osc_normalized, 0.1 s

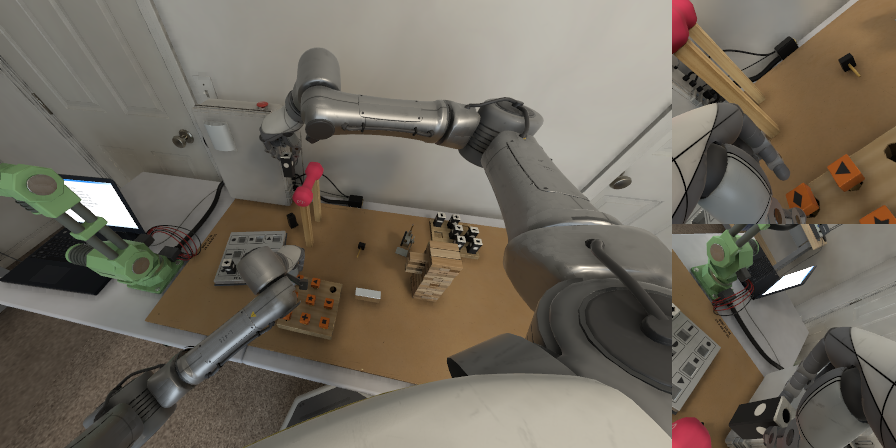R 676 -63 374, 34 -15 -93, 40 92 0, 11, tips 16 32 134, 16 70 135, 7 49 67, -11 46 60. L 490 -20 89, 0 0 -100, -87 50 1, 17, tips 15 -27 134, 16 -74 135, 7 -47 80, -11 -44 71. Base. Head -18 48. Camera 131 -25 697, 63 -21 -74, -31 -95 0

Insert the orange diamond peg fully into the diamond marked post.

[0.043, 0.158, -0.057, 0.001, 0.000, 0.019, 1.00, 0.000, 0.000, 0.000, 0.000, 0.000, 0.000, 0.000, 0.000, 0.000, 0.000, 0.000, 0.000, 0.000, 0.000, 0.000, 0.000, 0.000, 0.000, 0.67, 0.000, 0.000, 0.000, 0.000, 0.000, 0.000, 0.000, 0.000, 0.000, 0.000, 0.000, 0.000, 0.000, 0.000, 0.000, 0.000, 0.000]
